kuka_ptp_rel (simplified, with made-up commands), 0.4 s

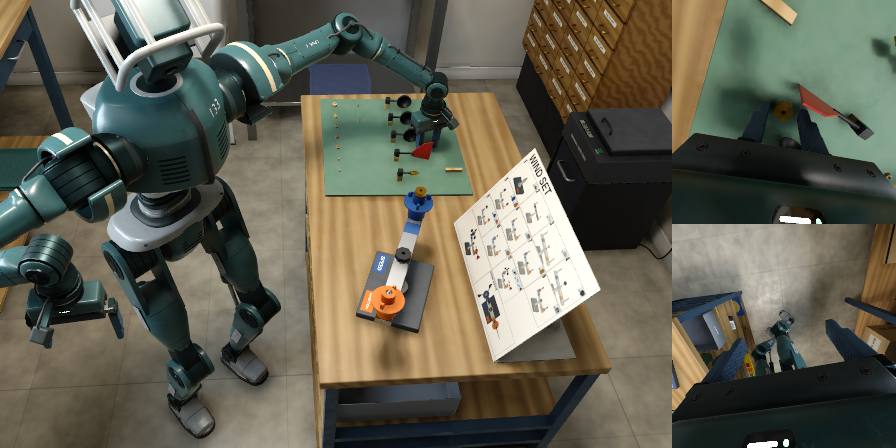R joints 136 101 -112 135 -79 113 -104, 258 -386 265, 0 -1 -100, -62 -78 1, 110. L joints 65 91 -100 61 109 -59 -62, 272 707 32, 2 1 -100, -46 -89 -1, 40. Torso joints 456. Base. Camera 931 -548 1182, -42 53 -74, 76 65 4

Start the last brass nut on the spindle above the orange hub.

L: PTP_REL {A1 -0.83, A2 -0.86, A3 -0.63, A4 -0.91, A5 1.13, A6 1.10, A7 -0.55}
